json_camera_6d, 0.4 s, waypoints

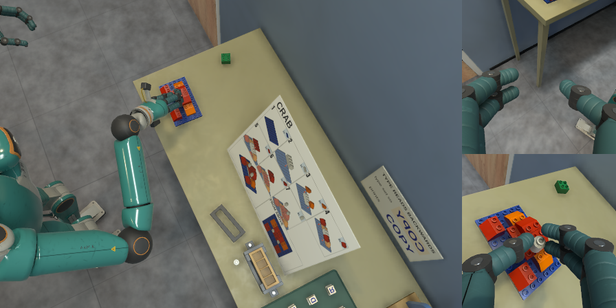R -178 -180 1142, 41 -49 77, 90 6 -44, 9, tips 0 -14 145, 12 11 146, -12 13 147. L -635 -373 1150, 75 34 56, -20 93 -30, 45, tips 0 32 145, 12 -31 146, -12 -31 147. Base. Camera 1130, 0 -31 -95
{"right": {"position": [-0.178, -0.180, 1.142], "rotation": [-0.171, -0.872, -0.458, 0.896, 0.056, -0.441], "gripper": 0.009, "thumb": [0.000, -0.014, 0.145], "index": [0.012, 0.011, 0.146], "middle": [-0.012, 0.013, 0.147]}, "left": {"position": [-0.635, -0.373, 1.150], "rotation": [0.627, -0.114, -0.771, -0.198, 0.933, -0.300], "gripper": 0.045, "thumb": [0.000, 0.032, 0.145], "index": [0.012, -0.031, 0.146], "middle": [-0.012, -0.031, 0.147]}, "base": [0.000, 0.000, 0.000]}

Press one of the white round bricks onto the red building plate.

{"right": {"position": [-0.178, -0.178, 1.151], "rotation": [-0.171, -0.872, -0.460, 0.896, 0.057, -0.440], "gripper": 0.000, "thumb": [0.000, -0.006, 0.142], "index": [0.012, 0.007, 0.145], "middle": [-0.012, 0.005, 0.144]}, "left": {"position": [-0.635, -0.372, 1.149], "rotation": [0.627, -0.115, -0.771, -0.198, 0.933, -0.300], "gripper": 0.045, "thumb": [0.000, 0.032, 0.145], "index": [0.012, -0.031, 0.146], "middle": [-0.012, -0.030, 0.147]}, "base": [0.000, 0.000, -0.001]}
